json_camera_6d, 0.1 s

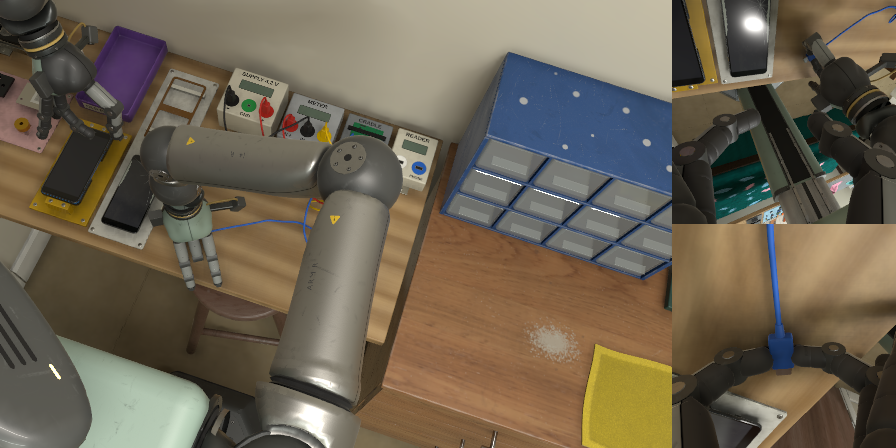R -253 24 1173, -9 38 92, 28 90 -34, 11, tips 0 -17 128, 23 91 139, 0 12 130, -23 85 143. L -364 -145 1017, 24 68 69, 91 9 -40, 38, tips 0 29 145, 23 -102 129, 0 -27 146, -23 -98 133. Base. Camera 1126, 9 -37 -92
{"right": {"position": [-0.253, 0.024, 1.173], "rotation": [0.956, -0.226, 0.186, 0.279, 0.898, -0.341], "gripper": 0.011, "thumb": [0.000, -0.017, 0.128], "index": [0.023, 0.091, 0.139], "middle": [0.000, 0.012, 0.130], "ring": [-0.023, 0.085, 0.143]}, "left": {"position": [-0.364, -0.145, 1.017], "rotation": [0.334, -0.725, 0.602, 0.912, 0.089, -0.400], "gripper": 0.038, "thumb": [0.000, 0.029, 0.145], "index": [0.023, -0.102, 0.129], "middle": [0.000, -0.027, 0.146], "ring": [-0.023, -0.098, 0.133]}, "base": [0.000, 0.000, 0.000]}

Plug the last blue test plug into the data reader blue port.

{"right": {"position": [-0.250, 0.016, 1.153], "rotation": [0.959, -0.213, 0.186, 0.266, 0.903, -0.338], "gripper": 0.000, "thumb": [0.000, -0.005, 0.122], "index": [0.023, 0.089, 0.140], "middle": [0.000, -0.006, 0.118], "ring": [-0.023, 0.085, 0.142]}, "left": {"position": [-0.364, -0.145, 1.017], "rotation": [0.334, -0.725, 0.602, 0.913, 0.089, -0.399], "gripper": 0.038, "thumb": [0.000, 0.029, 0.145], "index": [0.023, -0.103, 0.130], "middle": [0.000, -0.027, 0.146], "ring": [-0.023, -0.103, 0.128]}, "base": [0.000, 0.000, 0.000]}
